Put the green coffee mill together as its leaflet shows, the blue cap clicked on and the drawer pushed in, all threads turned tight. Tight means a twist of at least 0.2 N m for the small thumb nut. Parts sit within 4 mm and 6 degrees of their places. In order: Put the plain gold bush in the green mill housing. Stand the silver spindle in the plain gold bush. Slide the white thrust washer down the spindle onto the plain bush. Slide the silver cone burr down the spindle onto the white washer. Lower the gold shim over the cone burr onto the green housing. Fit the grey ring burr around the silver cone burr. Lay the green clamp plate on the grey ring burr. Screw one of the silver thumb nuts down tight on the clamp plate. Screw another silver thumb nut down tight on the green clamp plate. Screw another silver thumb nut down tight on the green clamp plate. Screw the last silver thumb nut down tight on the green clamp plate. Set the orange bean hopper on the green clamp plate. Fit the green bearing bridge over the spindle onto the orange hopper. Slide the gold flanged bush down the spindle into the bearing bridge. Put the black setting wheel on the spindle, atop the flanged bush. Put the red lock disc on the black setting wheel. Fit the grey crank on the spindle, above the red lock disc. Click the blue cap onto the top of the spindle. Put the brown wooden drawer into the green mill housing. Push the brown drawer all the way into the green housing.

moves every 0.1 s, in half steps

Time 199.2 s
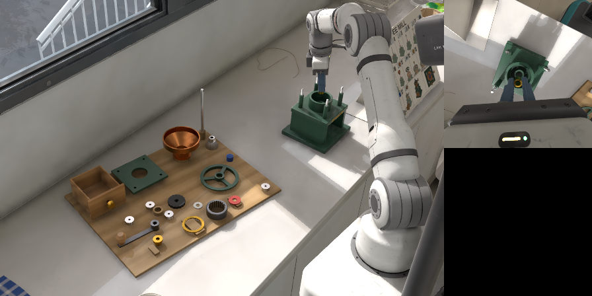C539 R580763651514599498482500402017e584668567

hold
hold
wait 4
R500502500
R500506500
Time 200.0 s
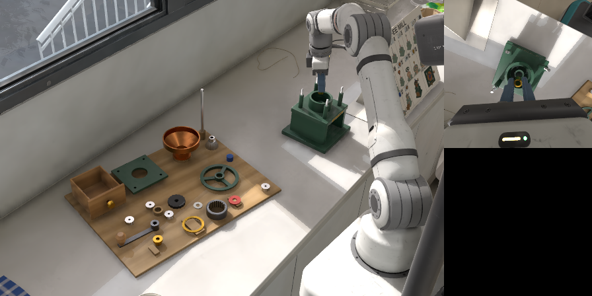C539 R579763651514599498482500402017e584668567

R501510498
R501512498
R501512498
R501512498
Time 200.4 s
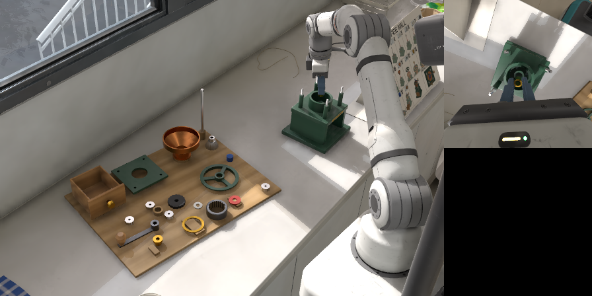C539 R580765651514599498482500402017e584669568

R501510498
R501510498
R501512498
R501512498
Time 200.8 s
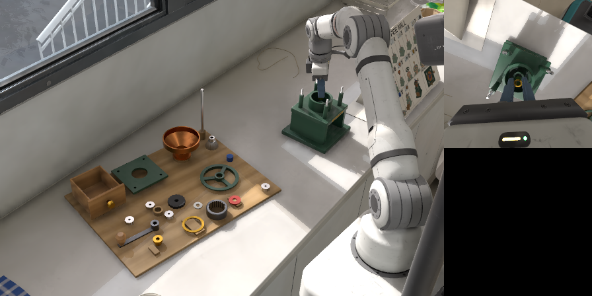C539 R580768650514599498482500402017e584670568

R501510498
R501510498
R501512498
R501512498
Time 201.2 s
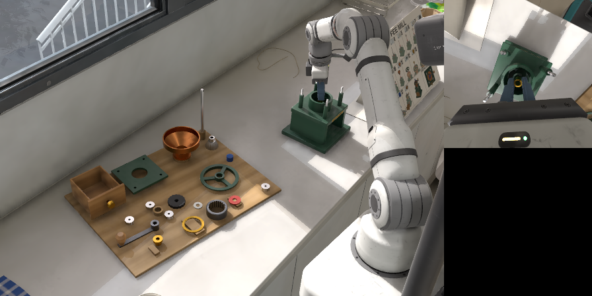C539 R580771650514599498482500402017e584671569

R501510498
R500510500
R500512500
R500512500
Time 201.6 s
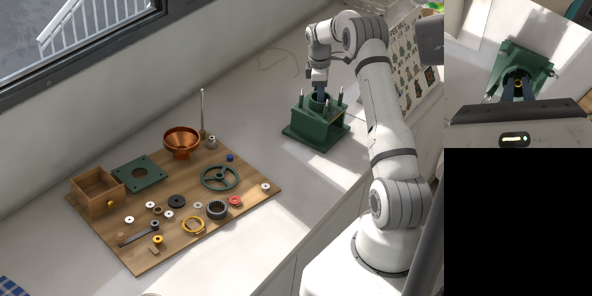C539 R580773650514599498482500402017e584672569

R500512500
R500510500
R500510500
R500508500
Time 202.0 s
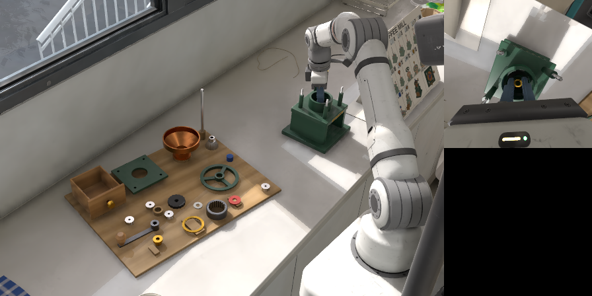C539 R580775650514599498482500402017e584673570

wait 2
R500504500500500500510
R500504500500500500507
hold
R500502500
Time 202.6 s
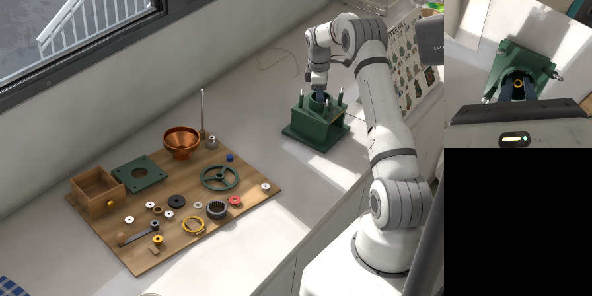C539 R580776650514599498482500402024e584673570

R500496500
R500486500
R501466498
R501440498
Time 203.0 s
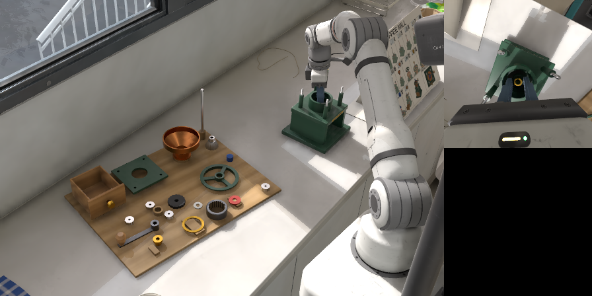C539 R580772650514599498482500402024e584671569

R496420498500498500500
R488408493
R468420483498490495508
R441456466498476487500
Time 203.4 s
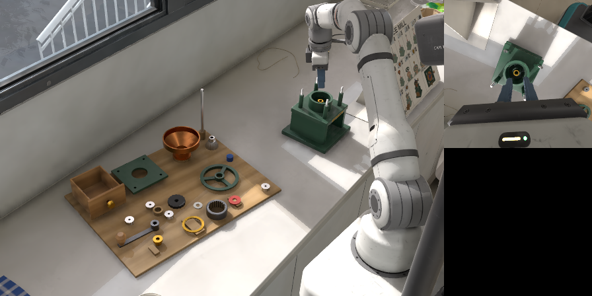C539 R577755648515599498485500401024e583664564

R417494456498464483500
R408512451500460482500
R408514451500460482500
R407512453502462483500
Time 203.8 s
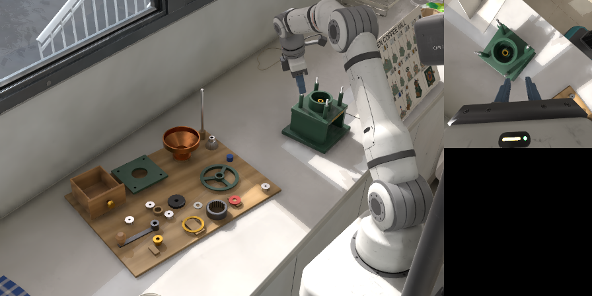C539 R559756639527596504513500401032e571659557

R403514457504462484500
R401514461504462484500
R400514467507460483500
R397514472507460483500
